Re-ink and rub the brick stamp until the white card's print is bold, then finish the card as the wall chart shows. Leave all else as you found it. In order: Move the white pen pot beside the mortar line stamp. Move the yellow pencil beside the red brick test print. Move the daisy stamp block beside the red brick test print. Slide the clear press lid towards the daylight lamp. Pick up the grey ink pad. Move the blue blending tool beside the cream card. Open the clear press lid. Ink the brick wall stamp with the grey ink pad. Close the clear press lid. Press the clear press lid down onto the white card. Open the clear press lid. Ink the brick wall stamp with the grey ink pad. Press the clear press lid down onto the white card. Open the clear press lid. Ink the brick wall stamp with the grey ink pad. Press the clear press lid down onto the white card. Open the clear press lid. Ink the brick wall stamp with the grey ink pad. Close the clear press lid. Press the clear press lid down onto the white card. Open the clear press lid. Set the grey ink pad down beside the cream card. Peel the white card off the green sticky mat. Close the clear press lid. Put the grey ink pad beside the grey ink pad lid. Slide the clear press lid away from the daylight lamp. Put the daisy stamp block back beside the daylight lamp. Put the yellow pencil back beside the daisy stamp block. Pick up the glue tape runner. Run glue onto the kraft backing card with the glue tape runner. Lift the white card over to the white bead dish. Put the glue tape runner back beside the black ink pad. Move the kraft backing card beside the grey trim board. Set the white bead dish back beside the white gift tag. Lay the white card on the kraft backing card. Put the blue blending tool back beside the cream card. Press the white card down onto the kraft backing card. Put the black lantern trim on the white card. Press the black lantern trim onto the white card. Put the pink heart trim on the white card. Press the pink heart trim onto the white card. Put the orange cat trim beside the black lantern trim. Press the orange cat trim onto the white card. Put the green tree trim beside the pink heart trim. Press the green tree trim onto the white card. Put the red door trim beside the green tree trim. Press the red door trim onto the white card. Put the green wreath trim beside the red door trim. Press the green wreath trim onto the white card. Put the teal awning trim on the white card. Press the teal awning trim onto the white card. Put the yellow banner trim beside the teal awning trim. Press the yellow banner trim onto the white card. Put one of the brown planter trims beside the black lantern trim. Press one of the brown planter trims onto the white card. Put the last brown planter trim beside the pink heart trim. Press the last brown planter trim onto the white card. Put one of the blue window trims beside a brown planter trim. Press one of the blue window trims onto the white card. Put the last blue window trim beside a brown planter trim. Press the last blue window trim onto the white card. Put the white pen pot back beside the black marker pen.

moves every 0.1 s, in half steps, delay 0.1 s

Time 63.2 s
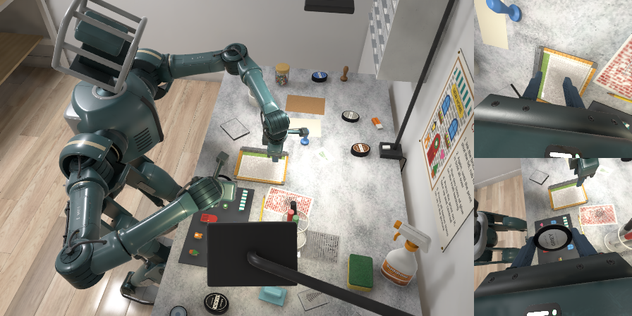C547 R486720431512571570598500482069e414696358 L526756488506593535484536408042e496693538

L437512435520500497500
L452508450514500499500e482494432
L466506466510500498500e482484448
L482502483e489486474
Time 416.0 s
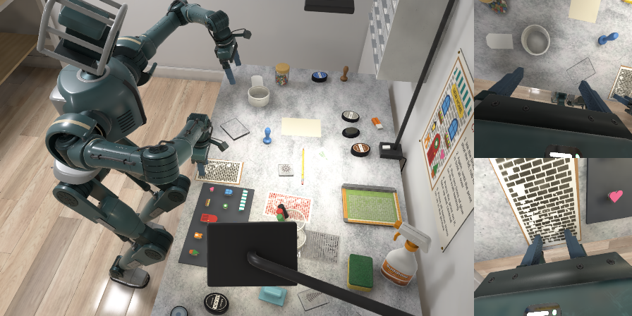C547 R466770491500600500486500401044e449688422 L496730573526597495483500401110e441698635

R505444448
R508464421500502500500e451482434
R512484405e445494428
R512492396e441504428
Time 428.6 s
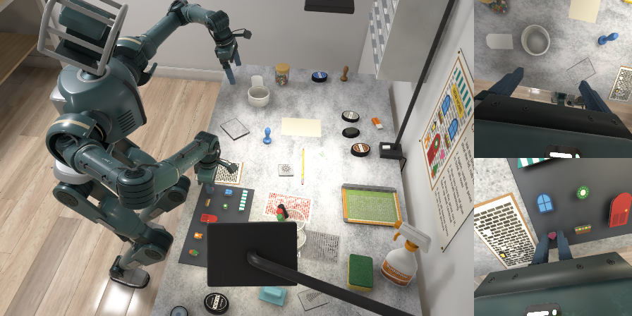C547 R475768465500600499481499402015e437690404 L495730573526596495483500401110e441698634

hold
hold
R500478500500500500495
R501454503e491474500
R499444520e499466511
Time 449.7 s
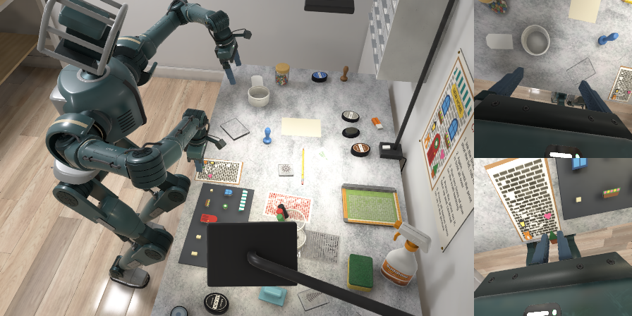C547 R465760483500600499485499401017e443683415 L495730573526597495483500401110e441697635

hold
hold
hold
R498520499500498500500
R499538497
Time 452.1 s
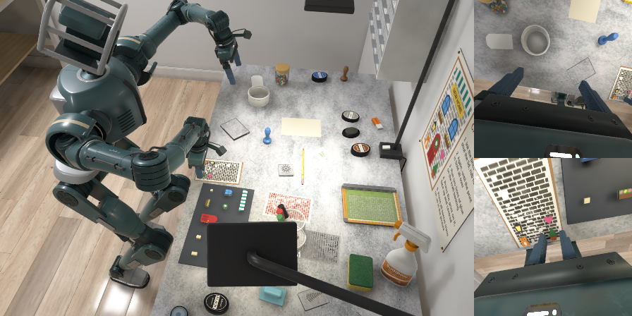C547 R465768483500600500487500401025e445687415 L495730573526596495483500401110e441697635

hold
hold
hold
hold
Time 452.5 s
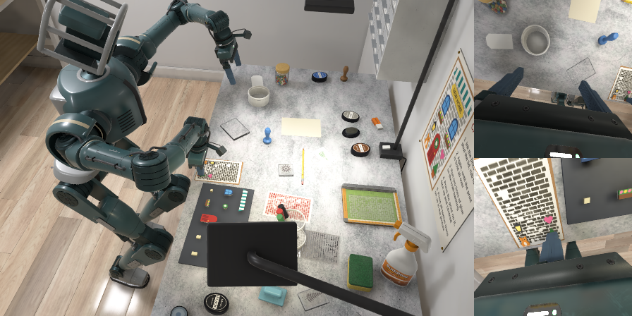C547 R465768483500600500487500401000e445688415 L495730573526596495483500401110e441697635

R500502500
R500510500
R500516500
R500516500
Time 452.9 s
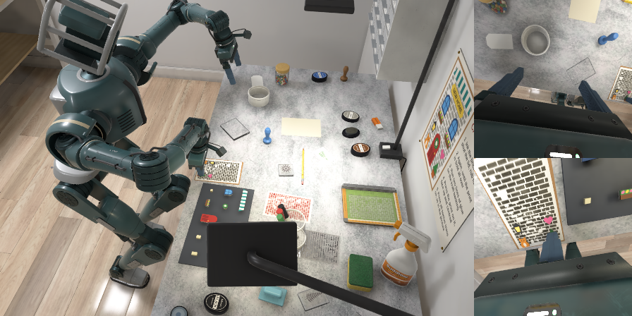C547 R465770483500600500487500401000e445689415 L495730573526596495483500401110e441697635

R500512500
R500512500
R500512500500500500500
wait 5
R500484500
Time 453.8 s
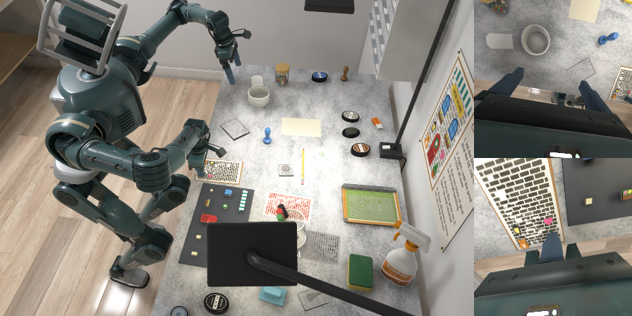C547 R465770483500600500487500401000e446689415 L495730573526596495483500401110e441697635

R501458498500502500540
R503442486500512500540
R504446471500526500540
R508466455500544500540e466478466
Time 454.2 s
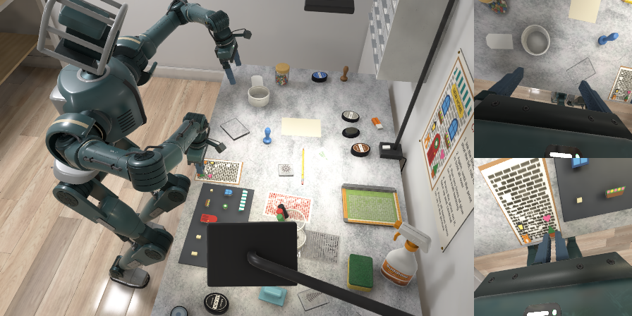C547 R465761480500600500478500402019e442684411 L495730573526596495483500401110e441697635

R511484445500556500540e463486462
R512492439500562500540e462492462
R511494436500562500500
R512496434500562500500
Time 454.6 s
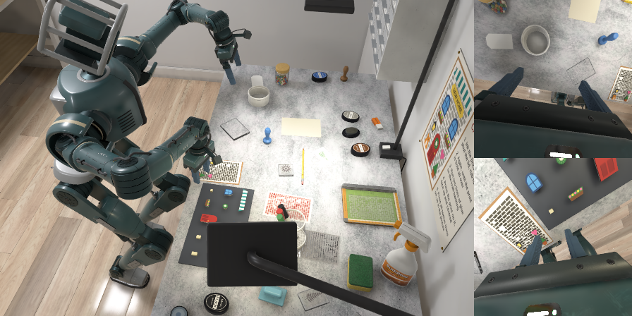C547 R468758468500600501439501421055e434683403 L495730573526596495483500401110e441697635

R512496434500562500500
R513496437497562501500
R512496439497560501500e467498476
R512496439500560500500e464498474
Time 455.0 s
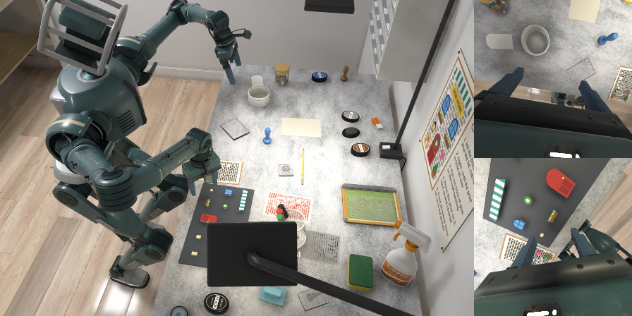C547 R471757454500600500411500455068e426683396 L496730573526596495483500401110e441697635

R513496437500562500500e464500474
R511496436500562500500e468504479
R512496439497560501500e468504479
R510496447498552499500e476504485
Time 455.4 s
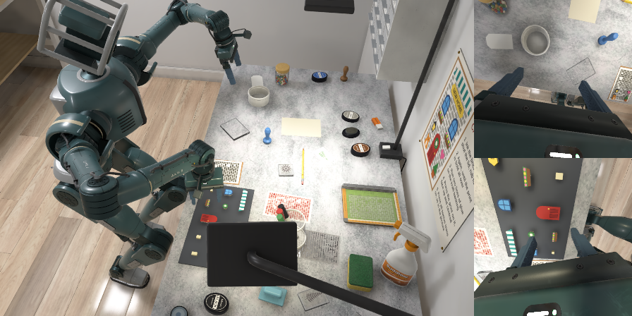C547 R474756441500600500400500499068e419684391 L495730573526596495483500401110e441697635

R509498457500540500500e482500491
R504498475500522500500e489500494
hold
hold
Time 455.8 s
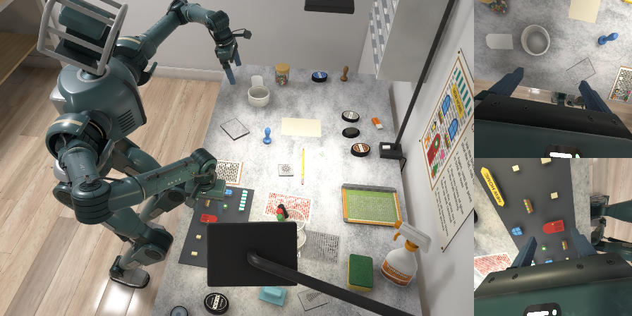C547 R475756435500600500402500518068e416684390 L495730573526596495483500401110e441697635

R499500502500500500500
R500500500
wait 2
R500522500500500500497
R499542502
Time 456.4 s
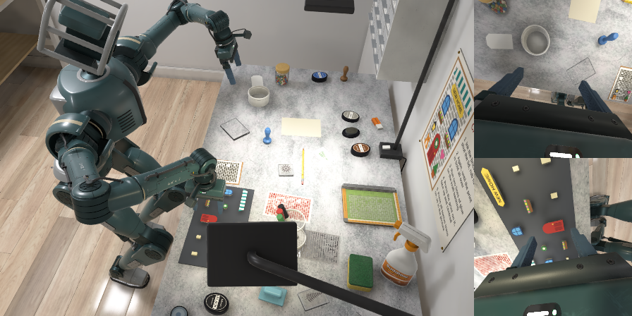C547 R475756435500600500402500518068e416685390 L495730573526596495483500401110e441697635

R499550502
R502542501
R500536500
R500530500
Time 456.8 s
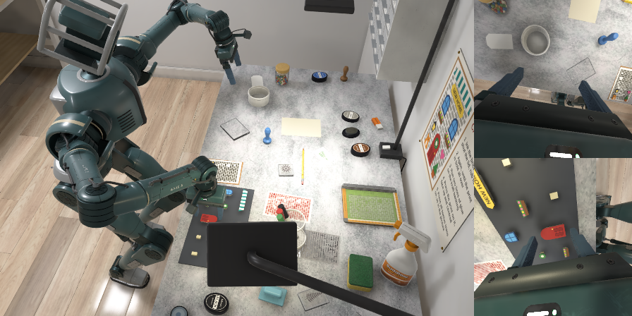C547 R475766435500600500402500518065e419689390 L495730573526596495483500401110e441697635

R500516500
R500506500
hold
R500500500500500500482
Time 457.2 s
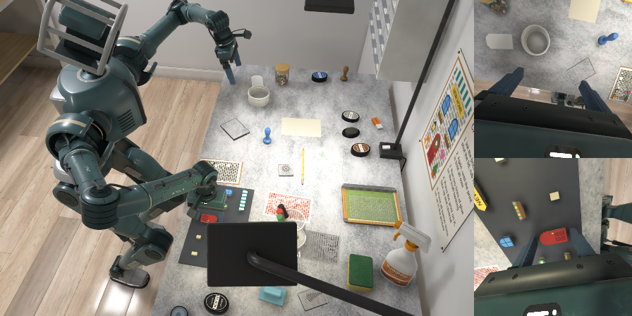C547 R475769435500600500402500518065e419690390 L495730573526596495483500401110e441697635

hold
hold
hold
hold
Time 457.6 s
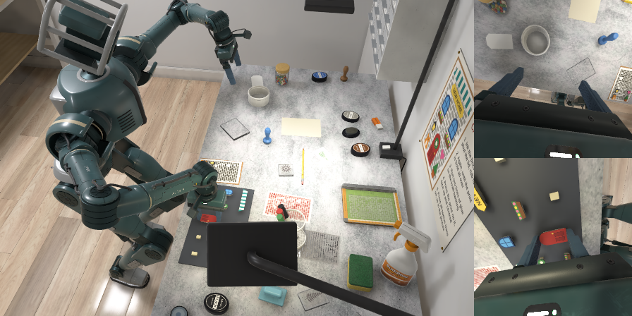C547 R475769435500600500402500518051e419690390 L495730573526596495483500401110e441697635

hold
R500500500500500500495
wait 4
R500472500
R500446504e490476502
R496440529e502466513
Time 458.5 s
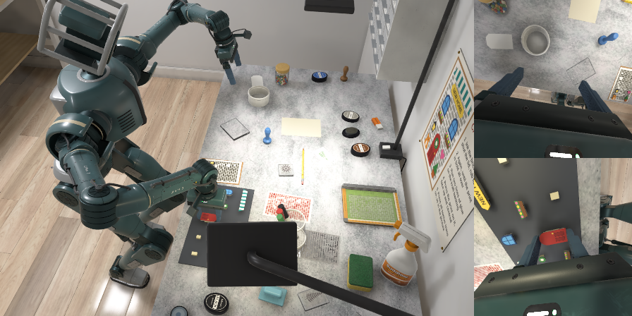C547 R475763435500600500402500518051e418687390 L496730573526596495483500401110e441697635

R494454558499498502500
R493476585
R492496600500498500500
R488506607500498500500e560482552
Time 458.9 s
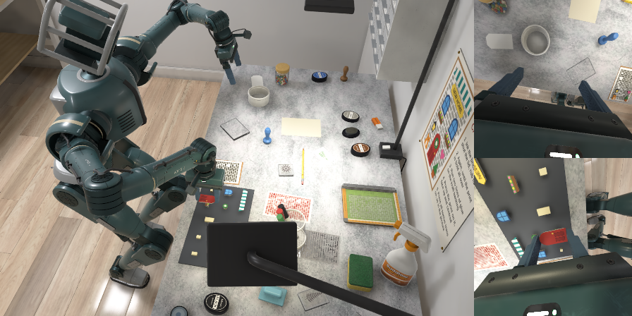C547 R473757451500600499401500517051e426682396 L495730573526596495483500401110e441697635

R488508607500496500500e562482562
R490508608e562486567
R492508604502498501500e558492569
R492506600503498499500e551492570
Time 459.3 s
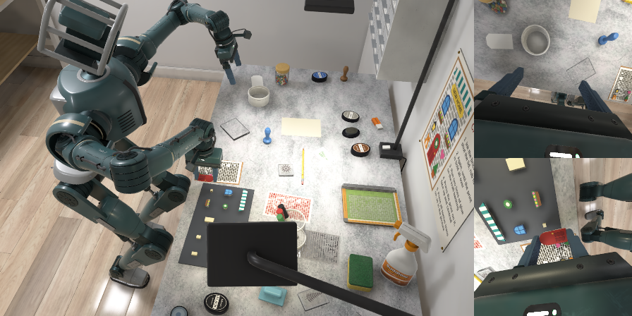C547 R471759474500600499401500515051e439679411 L496729573526596496483500401110e441697635

R491506590501498498500e545496569
R494506571e534498556
R496504550502498501500e522500539
R498502526502498501500
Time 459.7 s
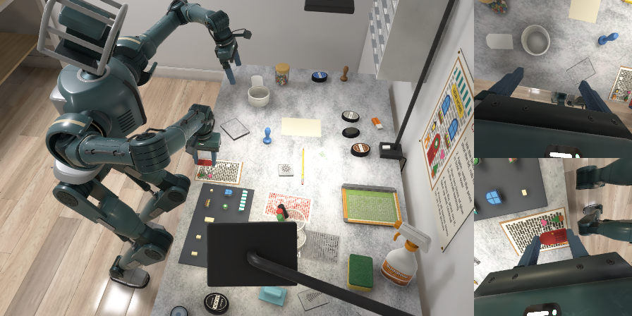C547 R469760490500600500401500514051e446678423 L496730573526596495483500401110e441697635

hold
R500500500
hold
hold
R501520498
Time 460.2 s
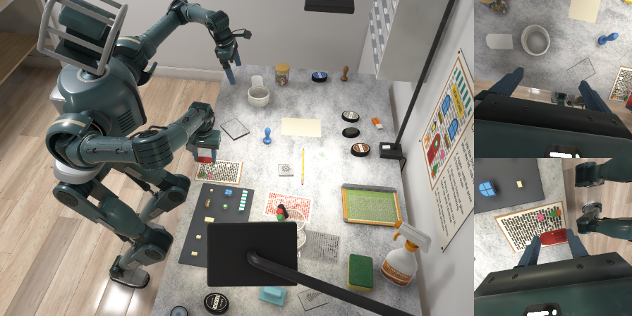C547 R469760491500600500401500513051e446678424 L495730573526596495483500401110e441697635

R501540498
R500544500
R500536500
R498530499
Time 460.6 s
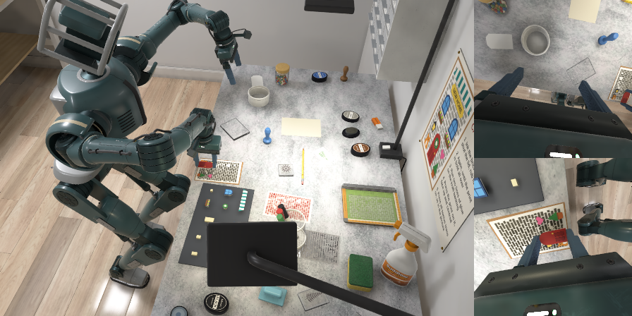C547 R469768491500600500401500513051e449682425 L495730573526596495483500401110e441697635

R501522498501500498510
R500512500500500500509
hold
hold
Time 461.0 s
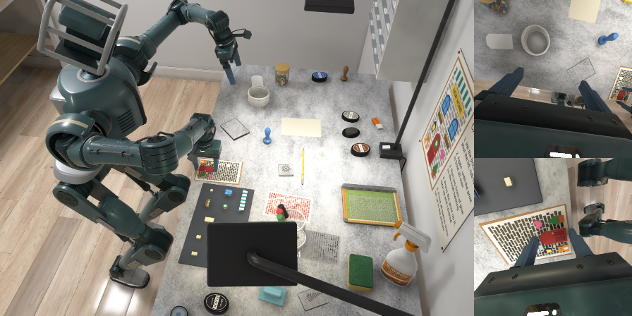C547 R469771491500600500401500513060e449684425 L495730573526596495483500401110e441697635

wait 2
R500494500
R500488500
R500486500
R500488500
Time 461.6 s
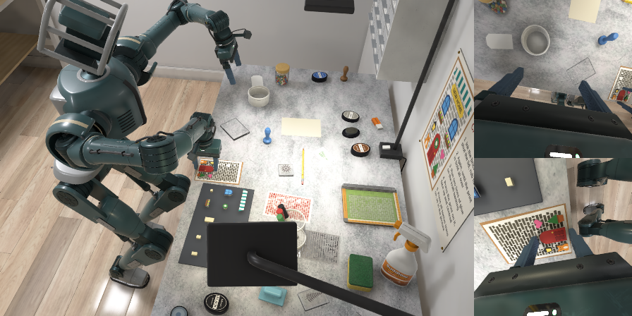C547 R469769491500600500401500513060e449683425 L495730573526596495483500401110e441697635

R500492500
hold
hold
R500500500500500500460
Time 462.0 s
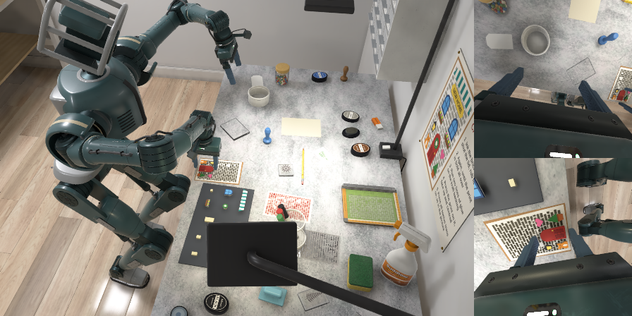C547 R469768491500600500401500513060e449683424 L495730573526596495483500401110e441697635

R500500500500500500460
R500500500500500500460
R500500500500500500460
R500500500500500500460
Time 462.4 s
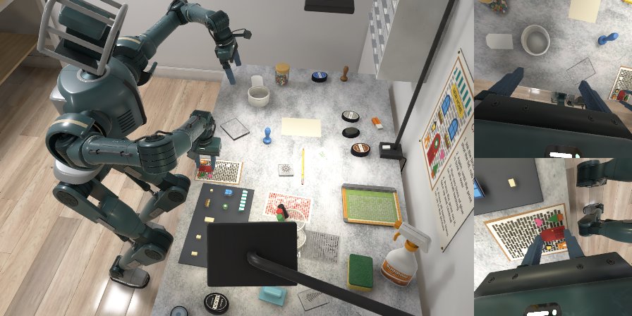C547 R469768491500600500401500513033e449683424 L495730573526596495483500401110e441697635

R500500500500500500467
hold
hold
hold
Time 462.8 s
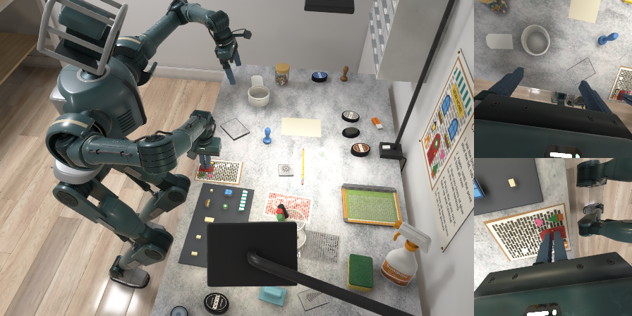C547 R469768491500600500401500513000e449683424 L495730573526596495483500401110e441697635

hold
R500502500
R500508500
R500514500e502498505
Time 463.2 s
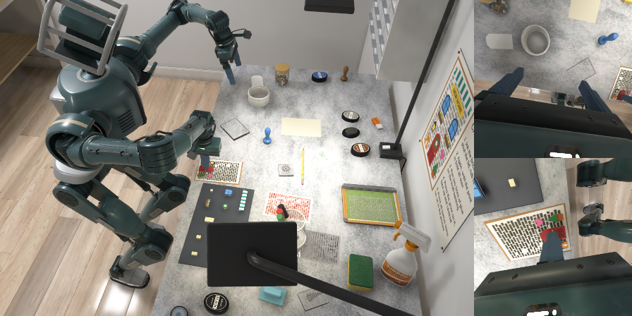C547 R469769490500600500401500513000e449683424 L495730573526596495483500401110e441697635

R500516500e503500506
R500514500
R500510500
hold
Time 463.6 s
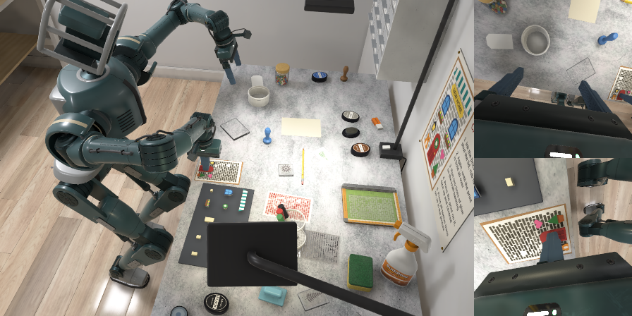C547 R469770491500600500401500513000e449683425 L495729573526596495483500401110e441697635

R500512500500500500500
hold
hold
hold
hold
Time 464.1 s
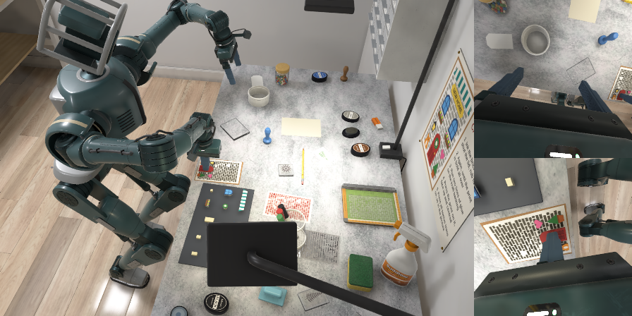C547 R469770491500600500401500513000e449683425 L495730573526596495483500401110e441697635

R500482500
R503454495500500500533
R513438471500502500500
R521444443
R532464418500504500500
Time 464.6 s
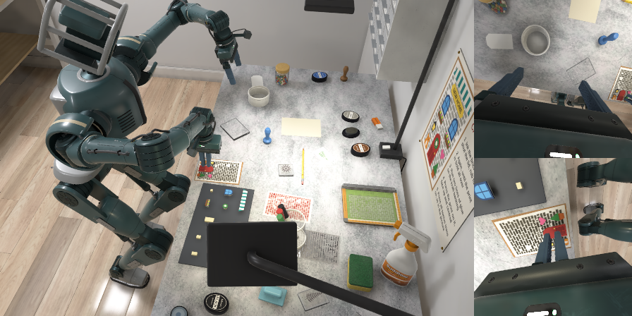C547 R471761487500600500401500514017e444679419 L495730573526596495483500401110e441697635

R540482403e458502439
R542492395500504500500e457506441
R542492395e460510447
R539492401500504500500e464512456
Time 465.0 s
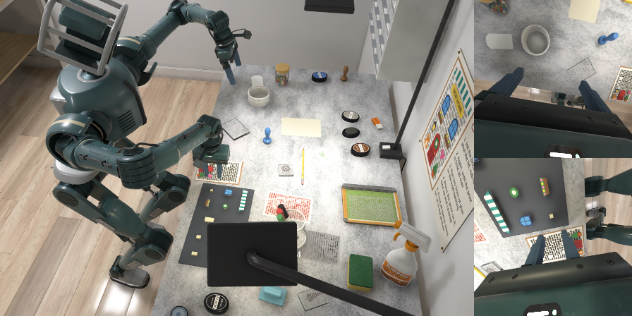C547 R479757466500600500401500516033e435680406 L496729573526596495483500401110e441697635

R537494409
R529494429
R519496451498502499500
R510498476
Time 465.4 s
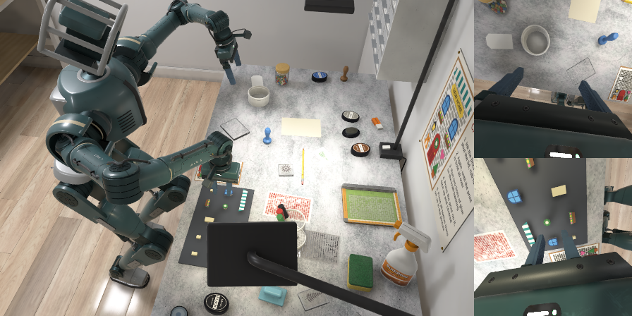C547 R486756449500600501402500518033e430683400 L495730573526596495483500401110e441697635

R505500491
hold
hold
hold
R499522502500500500497
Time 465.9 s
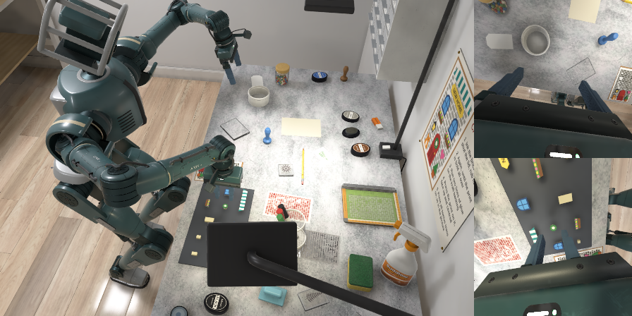C547 R487756447500600500402500519033e430683400 L495730573526596495483500401110e441697635

R501542503500500500497
R502550501
R502542501e510512503
R500536500e509508505
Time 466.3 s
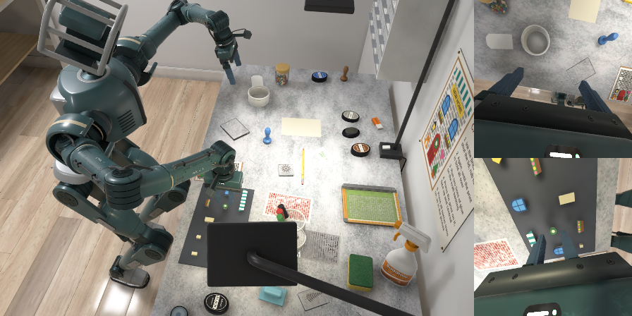C547 R487763447500600500402500518030e432687400 L496730573526596495483500401110e441697635

R500530500
R500518500
hold
hold
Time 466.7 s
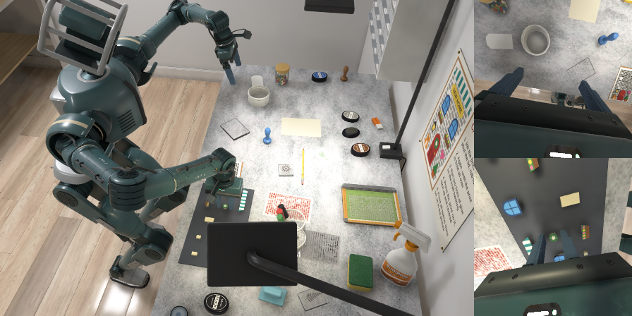C547 R487768447500600500402500519030e433688401 L495730573526596495483500401110e441697635

R500500500500500500482
hold
hold
hold
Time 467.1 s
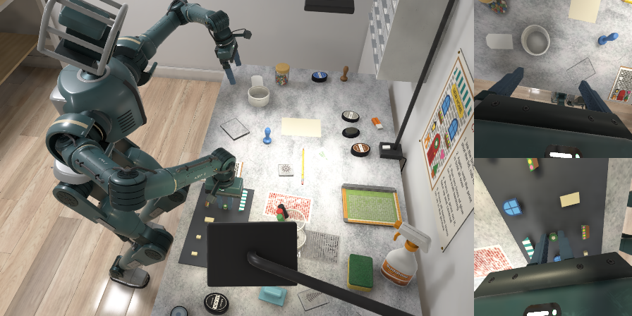C547 R487768447500600500402500519016e433688401 L495730573526596495483500401110e441697635

hold
hold
R500500500500500500495
R500500500
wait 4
R500472500
R500446504
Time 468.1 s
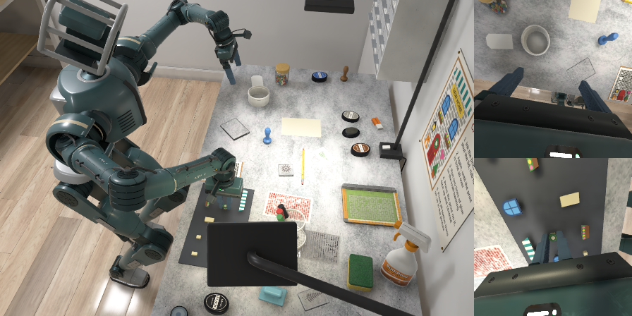C547 R487768447500600500402500519016e433687400 L496730573526596495483500401110e441697635

R491438529
R478454559499498502500
R471476584499496502500e522472535
R466496598e533478545
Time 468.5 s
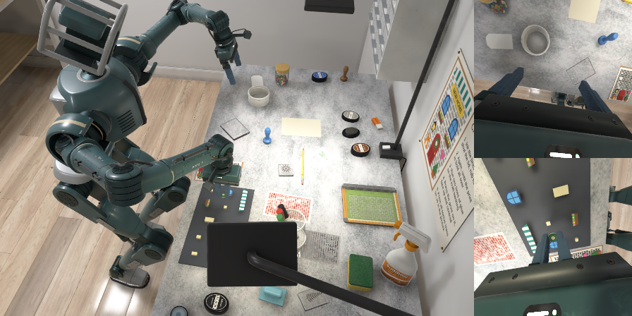C547 R484757455500600499402500518016e434682404 L495730573526596495483500401110e441697635

R464504601500496500500e537484549
R464506601e539488555
R465508599502496501500e537490558
R467506591e534492559
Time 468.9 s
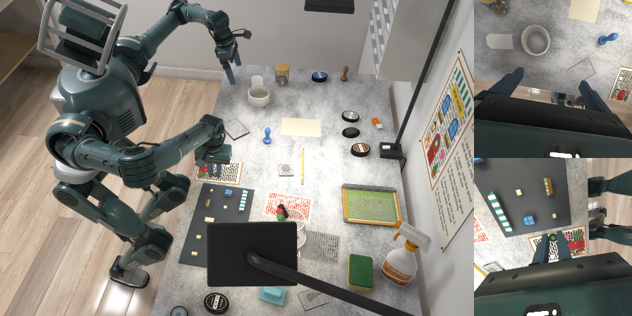C547 R477758477500600499401500515016e442679416 L495730573526596496483500401110e441697635

R474504570
R484502548501498498500
R491502525
hold
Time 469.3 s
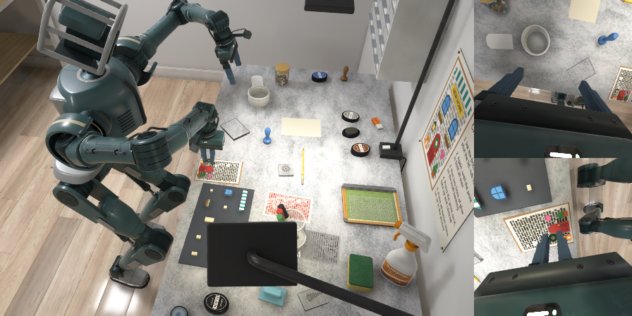C547 R472759490500600500401500514016e446678424 L496730573526596495483500401110e441697635

hold
hold
hold
R500520500
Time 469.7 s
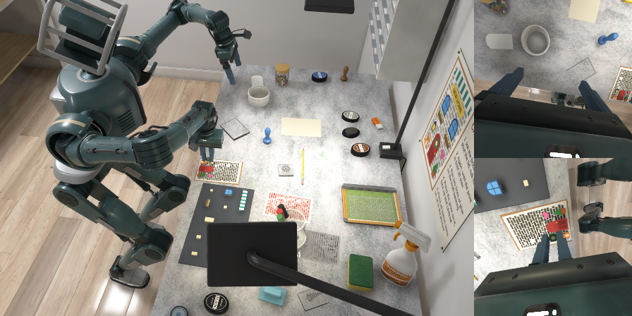C547 R471759490500600500401500513016e446678424 L495730573526596495483500401110e441697635

R500540500
R502546501
R502536501
R500530500e507510508
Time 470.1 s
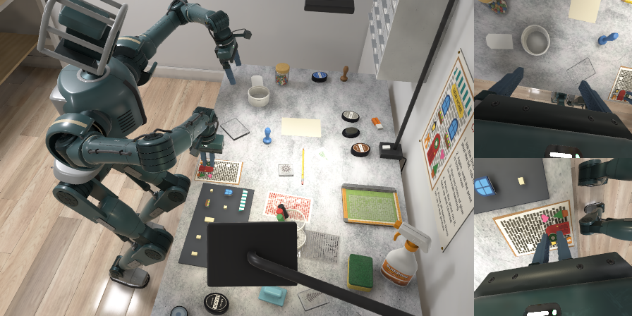C547 R471767491500600500401500513016e449682425 L495730573526596495483500401110e441697635

R500522500500502500510
R500512500500500500509
hold
hold
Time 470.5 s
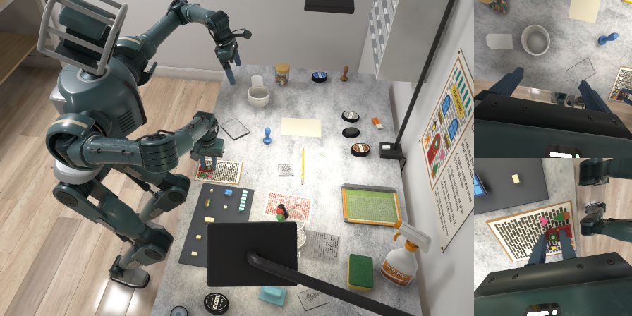C547 R471770491500600500401500514025e449683426 L495730573526596495483500401110e441697635

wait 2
R500494500
R500488500
R500484500
R500488500
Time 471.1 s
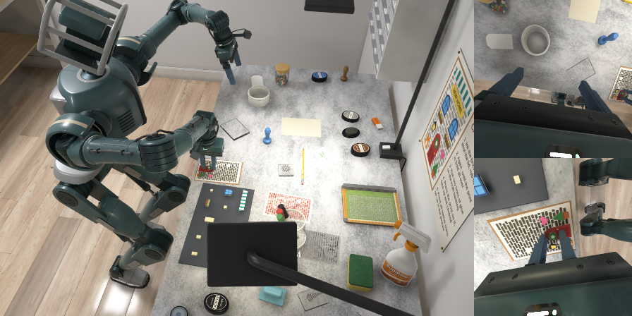C547 R471768491500600500401500514025e449682425 L495730573526596495483500401110e441697635

R500492500
hold
hold
R500500500500500500475
